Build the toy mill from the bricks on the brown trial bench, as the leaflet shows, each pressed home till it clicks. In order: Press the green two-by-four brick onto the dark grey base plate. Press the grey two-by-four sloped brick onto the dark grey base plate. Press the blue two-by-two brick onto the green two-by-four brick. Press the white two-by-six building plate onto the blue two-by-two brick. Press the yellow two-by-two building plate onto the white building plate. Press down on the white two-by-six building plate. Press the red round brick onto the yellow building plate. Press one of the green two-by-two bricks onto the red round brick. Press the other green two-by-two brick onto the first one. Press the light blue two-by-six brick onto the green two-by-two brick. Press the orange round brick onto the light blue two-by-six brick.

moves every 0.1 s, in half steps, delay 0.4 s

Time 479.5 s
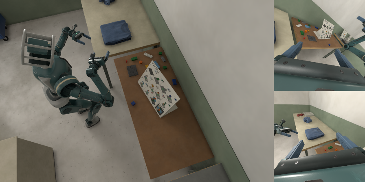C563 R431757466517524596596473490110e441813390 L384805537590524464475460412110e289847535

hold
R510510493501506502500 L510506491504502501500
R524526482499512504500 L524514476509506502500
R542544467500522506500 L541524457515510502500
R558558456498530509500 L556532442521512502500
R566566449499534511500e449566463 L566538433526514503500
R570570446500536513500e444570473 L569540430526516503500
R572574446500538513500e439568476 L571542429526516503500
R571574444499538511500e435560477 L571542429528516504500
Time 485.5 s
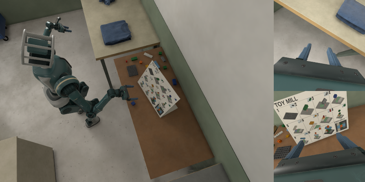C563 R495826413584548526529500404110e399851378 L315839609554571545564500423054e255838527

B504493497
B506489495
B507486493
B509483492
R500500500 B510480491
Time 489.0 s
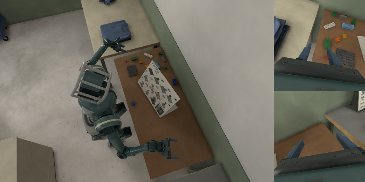C563 R574826296587548496496500400110e471851296 L469839540566571525535500406054e382838484

B505490495
B504493497
B502496498
hold
hold
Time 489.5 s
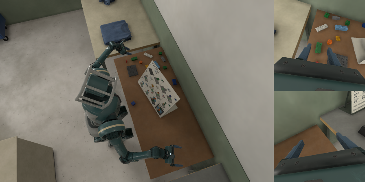C563 R579826285587548494493500400110e476851288 L481839532567571523532500405054e394838478

hold
hold
L502518501
L504540501
L506562500
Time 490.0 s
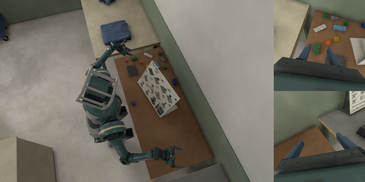C563 R579826283587548493492500400110e477851286 L483839531567571522532500405054e396838476

L505568503
L502562501
L502546501
L502526499
hold
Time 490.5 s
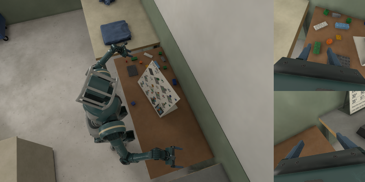C563 R579826283587548493492500400110e477851286 L484848531567571522531500405054e396840474

hold
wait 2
L508514506500498500500
L515528510
L524540512
L527540513
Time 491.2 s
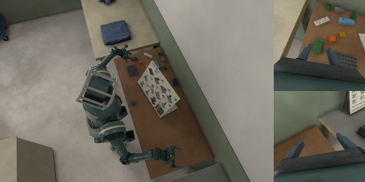C563 R579826283587548493492500400110e477851286 L484857531567571522531500405054e396842470

L524536512
L519528509
L511516503
hold
hold
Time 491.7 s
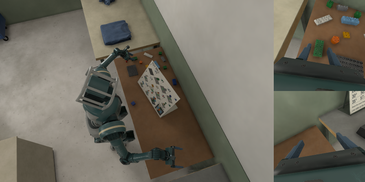C563 R579826283587548493492500400110e477851286 L488864533566571523532500405054e399844471

L500498500500500500460
L500500500500500500460
L500500500500500500460
L500500500500500500460
L500500500500500500466
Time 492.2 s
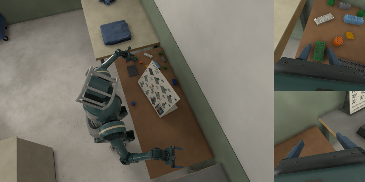C563 R579826283587548493492500400110e477851286 L491868534566571523532500405054e401844471

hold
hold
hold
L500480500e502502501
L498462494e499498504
